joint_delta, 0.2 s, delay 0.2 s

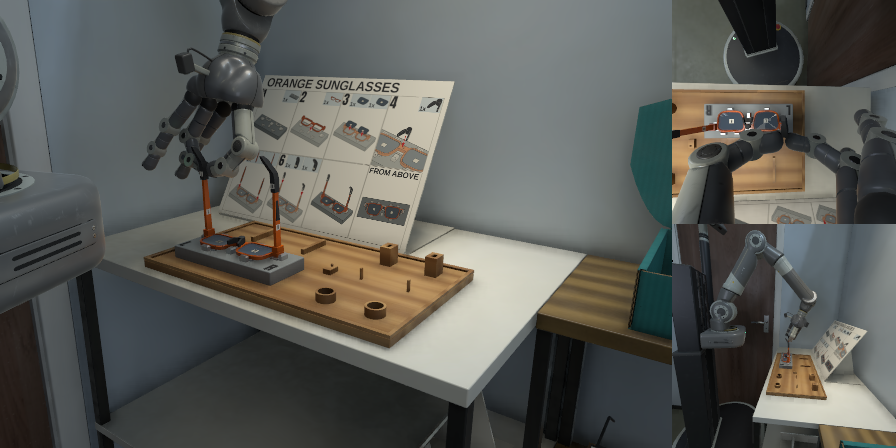R joints 3 21 -6 114 -12 76 -106, 450 -25 135, -31 15 -94, 34 94 4, 1, tips 0 -13 157, 30 99 174, 0 12 160, -30 95 176. Torso joints 734. Camera -272 -459 305, 91 29 -29, 31 -95 1

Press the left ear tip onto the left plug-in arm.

R500500500500500500500524t500485501i500512493m500514500r500514492
